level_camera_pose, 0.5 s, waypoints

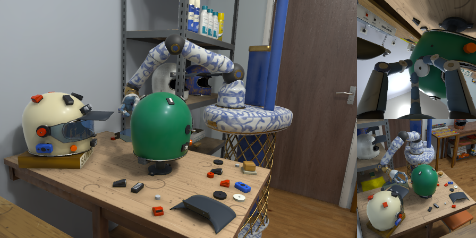R -194 222 1078, 18 36 -91, 98 -9 16, 32, tips 0 -18 143, 25 10 146, -25 10 146. Base. Camera 429, 1 21 98, 100 -5 0
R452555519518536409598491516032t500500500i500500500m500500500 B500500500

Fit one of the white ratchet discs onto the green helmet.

R451557518511521403599486509017t500500499i489498496m512498496
